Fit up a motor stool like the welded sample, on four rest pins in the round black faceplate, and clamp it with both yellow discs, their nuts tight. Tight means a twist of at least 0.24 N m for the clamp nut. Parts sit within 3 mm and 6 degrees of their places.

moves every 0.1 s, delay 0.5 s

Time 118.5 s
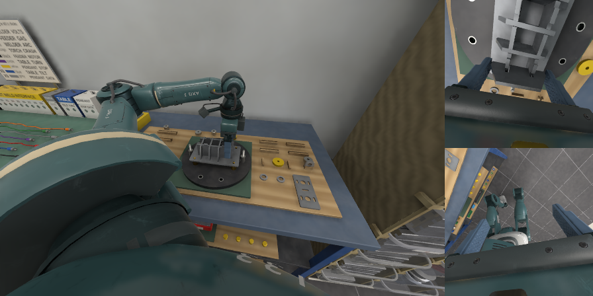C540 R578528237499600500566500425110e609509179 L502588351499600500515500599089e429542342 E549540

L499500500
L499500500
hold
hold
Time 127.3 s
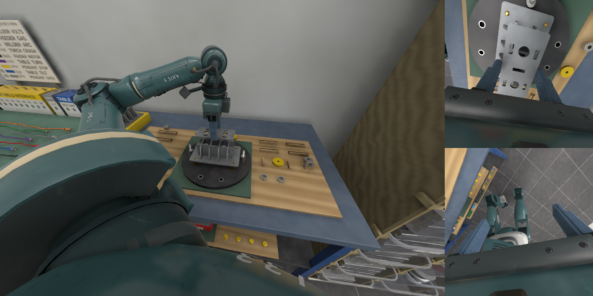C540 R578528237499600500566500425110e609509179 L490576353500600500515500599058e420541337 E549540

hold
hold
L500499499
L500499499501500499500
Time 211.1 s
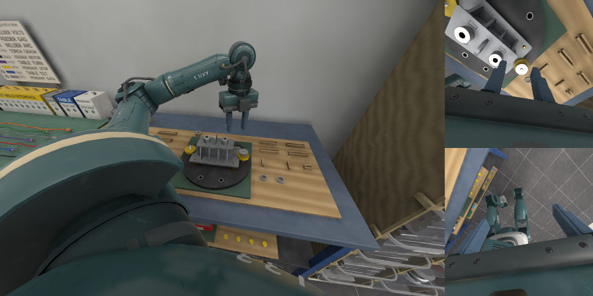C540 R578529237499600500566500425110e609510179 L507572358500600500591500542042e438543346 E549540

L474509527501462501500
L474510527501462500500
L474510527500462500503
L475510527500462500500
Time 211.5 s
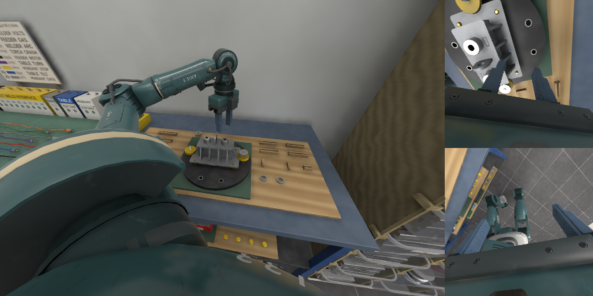C540 R578529237499600500566500425110e609510179 L496577369500600500554500584047e430543343 E549540

L475509527500462501505
L474509527501462501500
L475510526501462500506
L475512526501463500500
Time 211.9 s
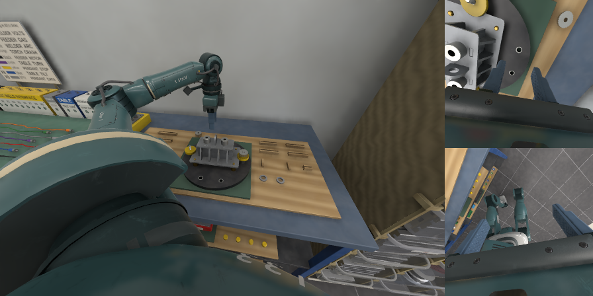C540 R578529237499600500566500425110e609510179 L485581380500600500502500600045e425543340 E549540

L476515525500465501500
L482524519500473501500
L489532511501483500500
L495533505501492500500
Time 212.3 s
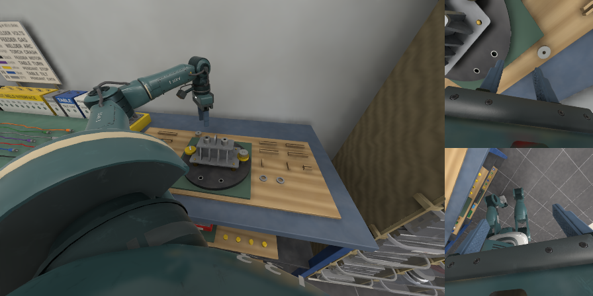C540 R578529237499600500566500425110e609510179 L476585390500600499455500589050e423544339 E549540

L498527502
L500516500
hold
hold
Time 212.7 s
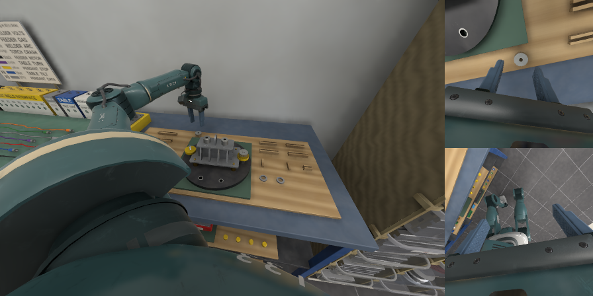C540 R578529237499600500566500425110e609510179 L466594401500600499416500555051e423545339 E549540

hold
L502507501500501500490
L504514503
L503516502
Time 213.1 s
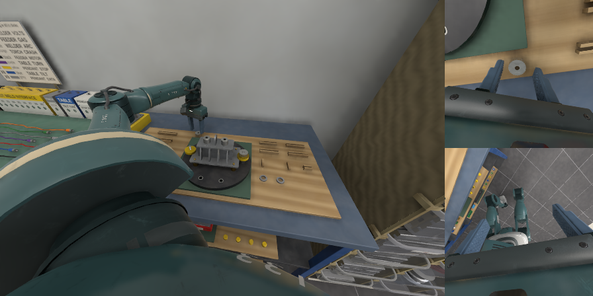C540 R578529237499600500566500425110e609510179 L465603401500600500414500551051e423546339 E549540

L501513501
hold
L500503500
hold
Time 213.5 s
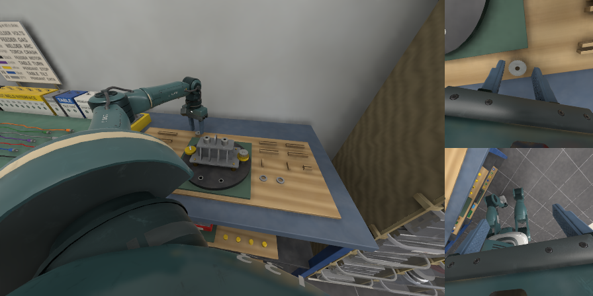C540 R578529237499600500566500425110e609510179 L465605402500600500415500552043e423546339 E549540

L500500500500500500480
hold
hold
hold
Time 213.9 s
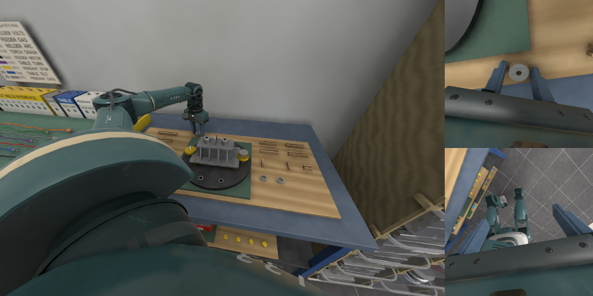C540 R578529237499600500566500425110e609510179 L466609402500600500415500552041e425548340 E549540

hold
hold
hold
hold
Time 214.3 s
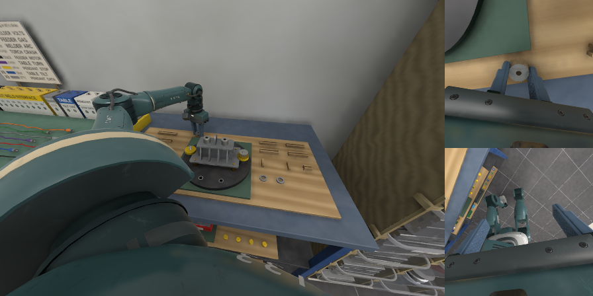C540 R578529237499600500566500425110e609510179 L466609402500600500415500552031e425548340 E549540

L500492500
L500485500
L500482500
L500485500
L500491500
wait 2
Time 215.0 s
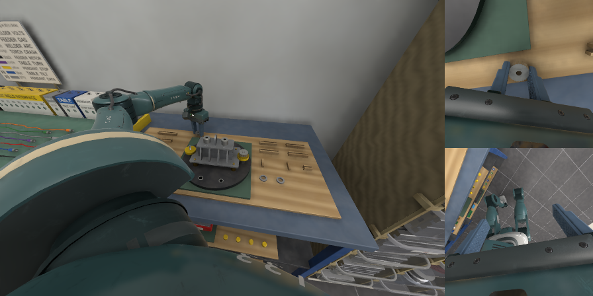C540 R578529237499600500566500425110e609510179 L466608402500600500415500552031e425547340 E549540

hold
L500494490500492500500
L500488479500484500500
L499482467500475500500
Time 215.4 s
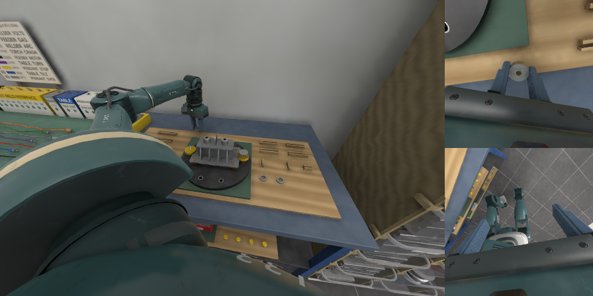C540 R578529237499600500566500425110e609510179 L466602402500600500415500552031e424546340 E549540

L499478460499469500500
L499475455499465500500
L499475454499463500500
L499474453499462500500e477493480
L499474453499463500500e480497480
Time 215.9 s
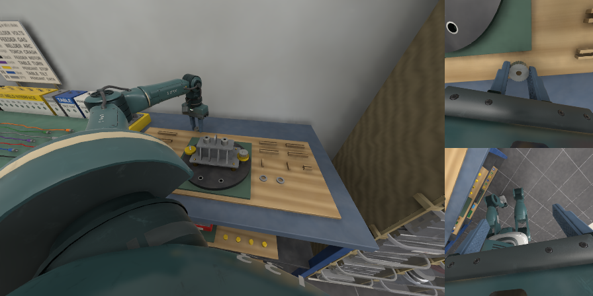C540 R578529237499600499566500425110e609510179 L466600398500600500409500542031e421545338 E549540

L499476453499464500500
L499482457499466500500
L499499469499475500500
L500517483499486500500
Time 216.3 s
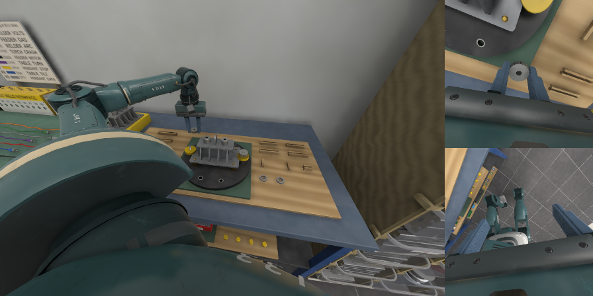C540 R578529237499600499566500425110e609510179 L465590380500600500400500495031e410540329 E549540

L500521493
L500515498
L500507499500500500500
hold
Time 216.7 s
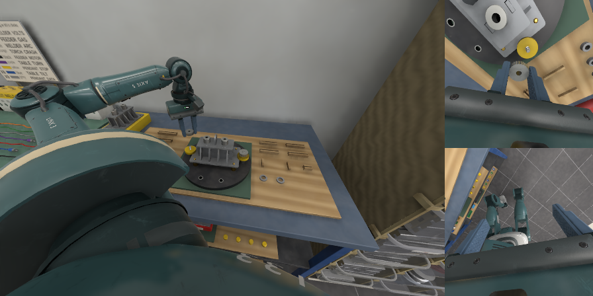C540 R578529237499600499566500425110e609510179 L465581361500600501416501446031e403538321 E549540

hold
L500501501
L500503501501500500500
L500505501
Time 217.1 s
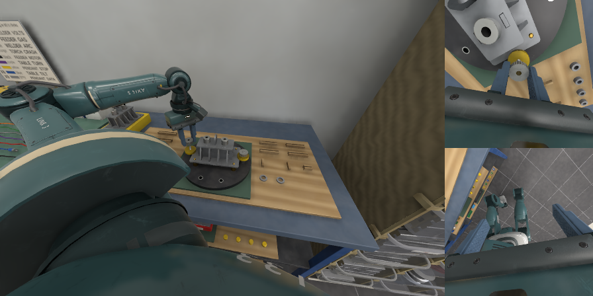C540 R578529237499600499566500425110e609510179 L465587357500600500423500436031e401537318 E549540

L500506500
L500506500
L500508501
L500507501
L500505501
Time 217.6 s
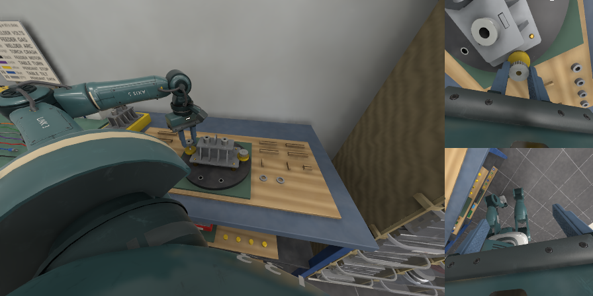C540 R578529237499600500566500425110e609510179 L465589357500600500423500436031e401537318 E549540

L500503501
hold
hold
L500500501500523500500e499503500
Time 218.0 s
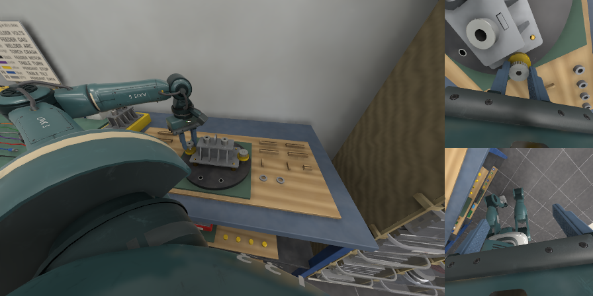C540 R578529237499600500566500425110e609510179 L465591357500600500423501436031e401536318 E549540

L500500501501547500500
L500500501501559500500
L500500501500559500500
L500500501500559499500e499501499
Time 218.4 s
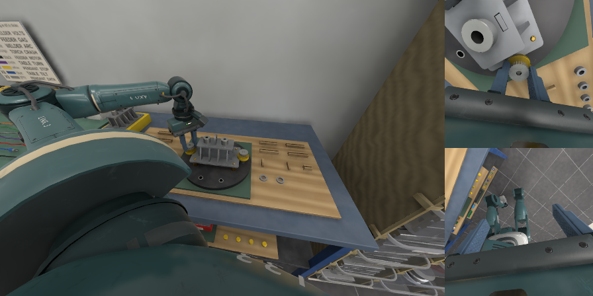C540 R578529237499600500566500425110e609510179 L465593357500600500423500436031e401536318 E549540

L500500501500560499500
L500500501500560499500
L500500501500559499500e500502500
L500500501500560499500
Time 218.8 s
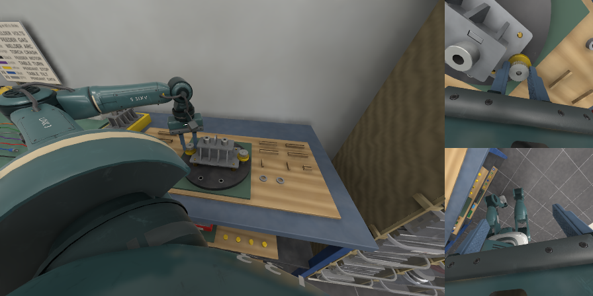C540 R578530237499600500566500425110e609510179 L465593357500600500401500484031e401537318 E549540

L500500501500560499500
L500500501500559499500
L500500501500559499500e500502500
L500500501500559500500
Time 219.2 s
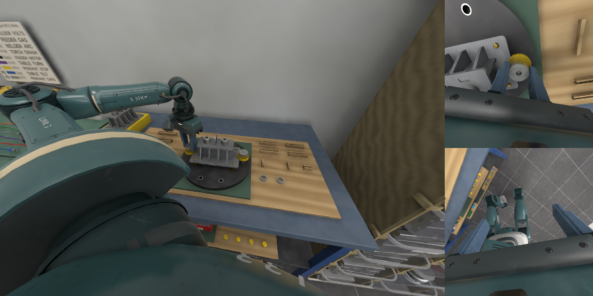C540 R578529237499600500566500425110e609510179 L465593357500600500417500555031e401537318 E549540

L500500501500560500500
L500500501500560500500
L500500501500560500500e499503500
L500500501500559500500
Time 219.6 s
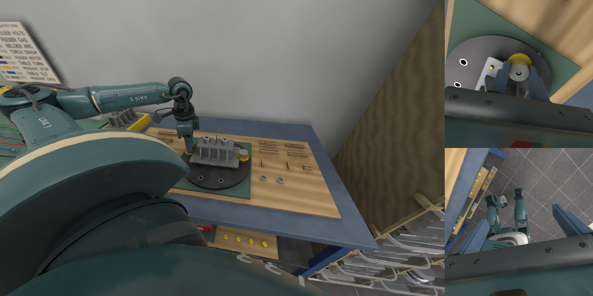C540 R578529237499600500566500425110e609510179 L465593357500600501497499600031e401537318 E549540

L500500501500560500500
L500500501500560500500
L500500501500559500500
L500500501500559500500e501502501
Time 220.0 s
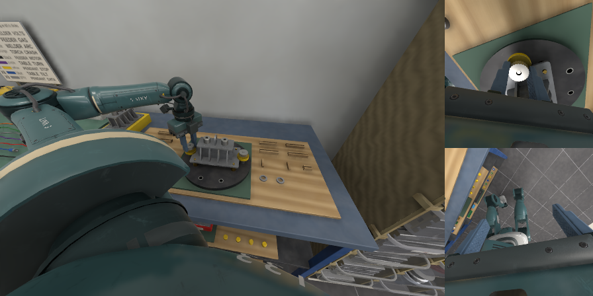C540 R578530237499600500566500425110e609510179 L465593357500600501573500568031e401537318 E549540

L500501501500556500514
L500501501500536500507
hold
L500500500500502500500
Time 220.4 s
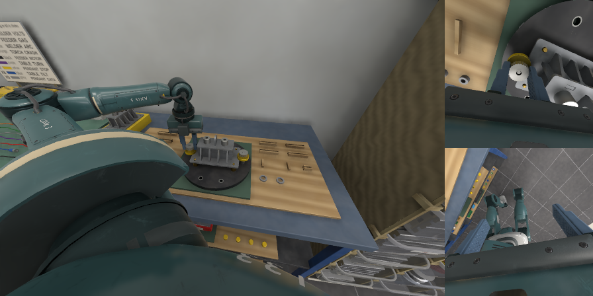C540 R578530237499600500566500425110e609510179 L465593357500600501599500489031e401538318 E549540

L500499500500496500500
L500500500500476500500
L500500500500453500500
L500500499500441500500e498503499
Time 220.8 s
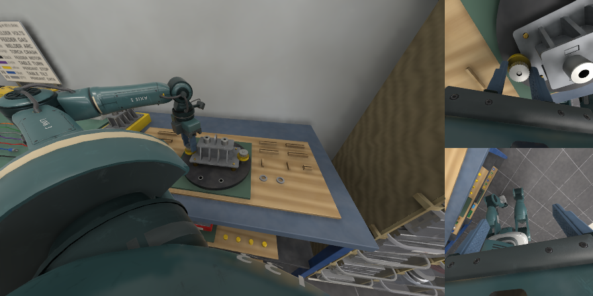C540 R578529237499600500566500425110e609510179 L465593357500600501568500426038e401538318 E549540

L500500500500439500500
L500500500500438500500
L500500500500438500500
L500500500500439500500
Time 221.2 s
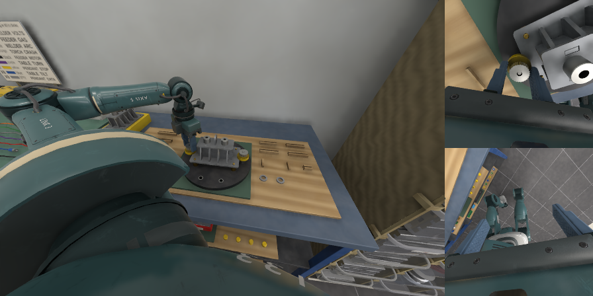C540 R578529237499600500566500425110e609510179 L465593357500600501576500434038e401538318 E549540

L500500500500439500500
L500500500500438500500e500502500
L500500500500439500500
L500500500500439500500
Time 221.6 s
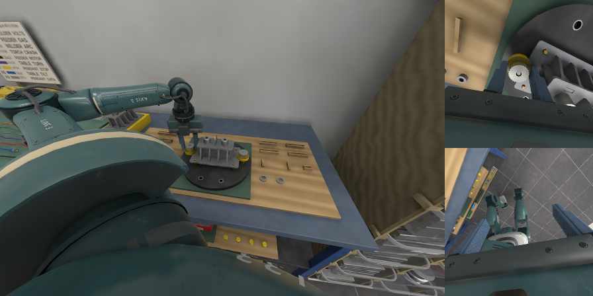C540 R578530237499600500566500425110e609510179 L465594357500600501599500515038e401538318 E549540

L500499500500438500500
L500500500500438500500e498502499
L500500500500439500500
L500500500500439500500
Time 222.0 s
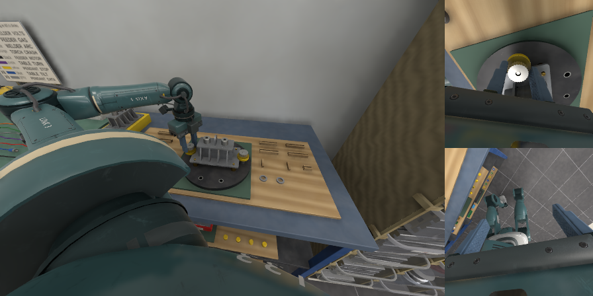C540 R578529237499600500566500425110e609510179 L465593357500600501551500586038e401537318 E549540

L500501500500439500500
L500500500500438500500
L500500500500438500500e500501500
L500500500500438500500
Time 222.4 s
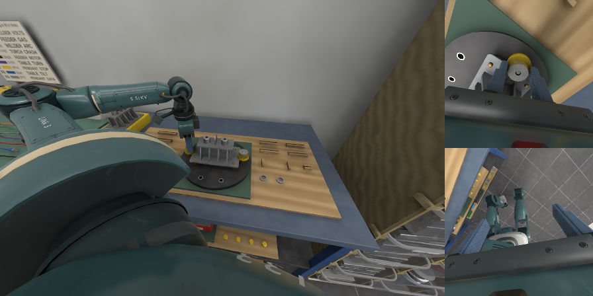C540 R578529237499600500566500425110e609510179 L465593357500600500465500594038e400537318 E549540

L500500500500439500500
L500500500499439500500
L500500499499439500500e501501501
L500500500500439501500
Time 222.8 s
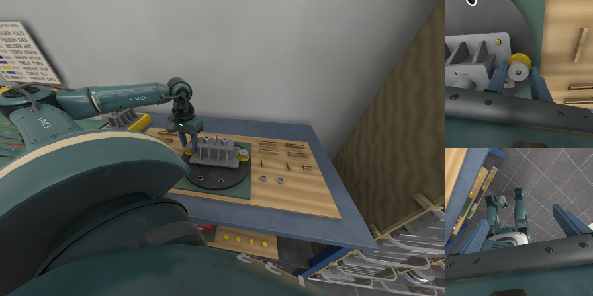C540 R578530237499600500566500425110e609510179 L465593357501600501406500533038e400537318 E549540

L500500500500439501500
L500500500500438500500
L500500500500442500483e500501500
L500500500500463500500
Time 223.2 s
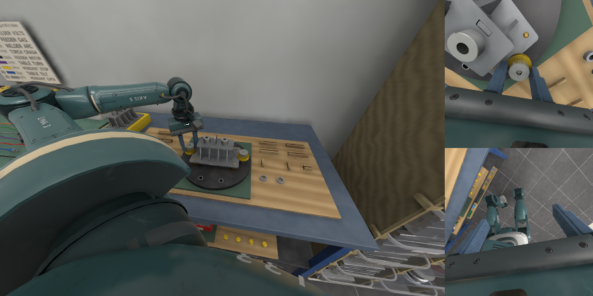C540 R578529237499600500566500425110e609510179 L465593357501600501410501457038e400537318 E549540

L500500500500486500500
hold
hold
hold
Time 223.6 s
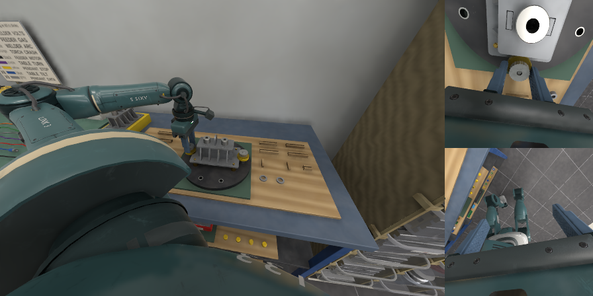C540 R578530237499600500566500425110e609510179 L465593357500600501487501401038e401536318 E549540

L500500501500525500500
L500500501500549500500
L500500501500561499500
L500500501500562499500e500503500
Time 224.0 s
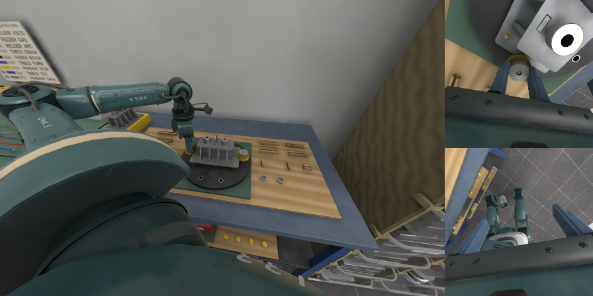C540 R578529237499600500566500425110e609510179 L465593357500600500520500402031e401537318 E549540

L500500501500561500500
L500500501501561500500
L500500501501562500500
L500500500500562500500
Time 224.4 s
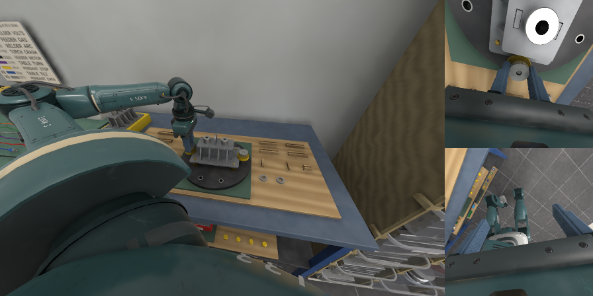C540 R578529237499600500566500425110e609510179 L465593357500600500476500403031e401536318 E549540

L500500500500562499500e500503500
L500500500500562499500
L500500500500562499500
L500500500500561499500
